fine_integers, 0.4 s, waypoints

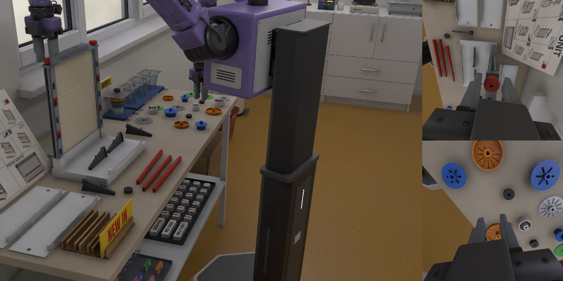R 444 -260 863, 1 0 -100, 100 0 1, 27. L 499 441 1154, 0 0 -100, 97 23 0, 38. Base. Camera -675 1284 1521, 52 -75 -41, -82 -58 3
44394,-25951,86278,22170,22162,24,2686,49864,44116,115416,19446,24661,-35,3838,0,0,0

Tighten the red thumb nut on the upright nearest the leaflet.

44395,-25995,86255,22173,22165,28,2686,49848,44026,115416,19881,24319,-13,38,-1,0,1
